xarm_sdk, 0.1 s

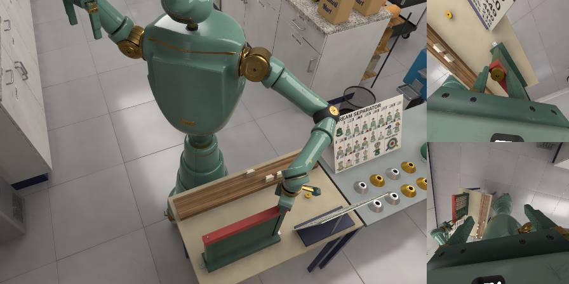R 284 -221 860, 15 -1 -99, -42 -91 -5, 110. L 371 451 298, 0 1 -100, 99 -13 0, 38. Base. Camera 944 350 1364, -58 -17 -79, -28 96 0
right.set_servo_cartesian([284.1, -220.7, 860.1, -176.8, -7.9, -25.4])
right.set_gripper_position(850)
left.set_servo_cartesian([371.2, 450.8, 298.4, -180.0, -0.3, 82.7])
left.set_gripper_position(292)
base.move(0.0, 0.0, 0.0)

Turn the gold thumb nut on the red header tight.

right.set_servo_cartesian([283.9, -221.0, 860.1, -176.8, -7.8, -25.4])
left.set_servo_cartesian([370.5, 450.5, 298.6, -180.2, -0.5, 96.1])
left.set_gripper_position(114)
